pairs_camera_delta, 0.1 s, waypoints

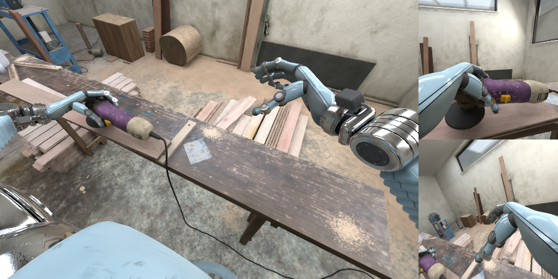R 118 -116 416, -84 15 52, 16 -85 50, 108, tips 16 27 127, 25 151 127, 6 151 127, -12 152 122, -27 153 106. L -365 -92 634, 67 56 49, -43 83 -35, 66, tips 17 -46 129, 24 -130 128, 6 -129 127, -11 -127 122, -28 -128 106. Camera 549, 0 -64 -77

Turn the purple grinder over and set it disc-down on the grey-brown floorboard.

R: position x=+1 y=+0 z=-1 rotation rx=+0.0 ry=+0.3 rz=-0.1 thumb thumb_x=+0 thumb_y=+0 thumb_z=+0 index index_x=-1 index_y=+1 index_z=+0 middle middle_x=+0 middle_y=+0 middle_z=+0 ring ring_x=+0 ring_y=+0 ring_z=+0 little little_x=+0 little_y=+2 little_z=-1 | L: position x=+2 y=+6 z=+12 rotation rx=-0.4 ry=+0.9 rz=-0.7 grip=-15 thumb thumb_x=+2 thumb_y=-20 thumb_z=-1 index index_x=-1 index_y=+17 index_z=-2 middle middle_x=+0 middle_y=+8 middle_z=+0 ring ring_x=+0 ring_y=+6 ring_z=+1 little little_x=-1 little_y=+2 little_z=+1
